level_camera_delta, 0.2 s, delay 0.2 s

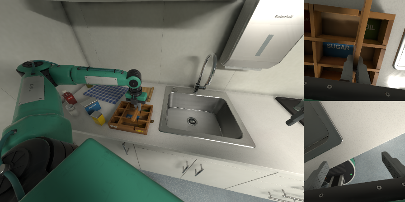R 610 340 213, 0 100 0, 87 0 -49, 110. L -85 454 428, 0 100 2, 97 0 -25, 7. Base. Camera 557, 0 68 74, 100 0 0

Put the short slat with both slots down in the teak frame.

R500500501500500500500 L501510490499494500493 B500500500
